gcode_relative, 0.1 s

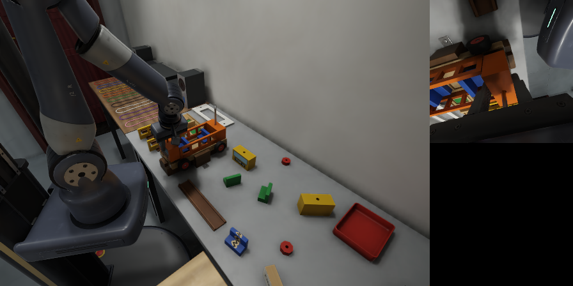R 261 187 125, -16 30 -94, -89 -46 0, 39. Base. Camera 337 -426 594, 12 78 -62, 99 -16 -2

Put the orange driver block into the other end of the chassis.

G91 G1 X0.1 Y0.3 Z-4.0 A0.0 B0.0 C0.0 S30.4
